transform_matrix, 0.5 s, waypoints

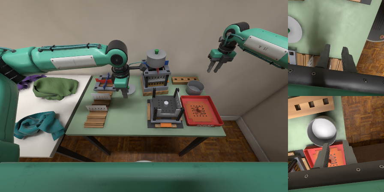R 657 -415 185, 1 0 -100, -1 -100 0, 30. L 479 89 177, 0 -1 -100, -100 2 0, 26. Base. Head 0 50. Camera 133 -1 574, 64 0 -77, 0 -100 0
right matrix: 1.000 -0.012 0.007 0.657 -0.012 -1.000 0.001 -0.415 0.007 -0.001 -1.000 0.185; gripper: 0.030
left matrix: -0.017 -1.000 -0.005 0.479 -1.000 0.017 -0.011 0.089 0.011 0.004 -1.000 0.177; gripper: 0.026
base: 0.000 0.000 0.000
head: -0.001 0.875

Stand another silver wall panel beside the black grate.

right matrix: 1.000 -0.012 0.007 0.657 -0.012 -1.000 0.001 -0.414 0.007 -0.001 -1.000 0.185
left matrix: -0.017 -1.000 0.004 0.553 -1.000 0.017 -0.002 0.268 0.002 -0.004 -1.000 0.147
